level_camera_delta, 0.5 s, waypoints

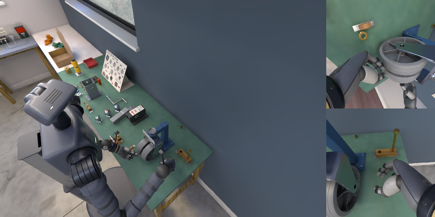R -10 1072 447, -43 79 43, 89 30 34, 31, tips 15 23 124, 24 68 125, 6 68 125, -10 40 66, -21 39 59. L -206 1080 504, 94 0 -34, -9 -97 -24, 3, tips 15 -38 124, 23 -56 126, 6 -56 125, -10 -40 66, -21 -39 60. Base. Camera 1178, -1 76 65, 100 2 0

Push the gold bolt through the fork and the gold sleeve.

R516501503492477440497t499502500i499500500m500500500r500500500 L500500500t500500500i500500500m500500500r500500500l500500500
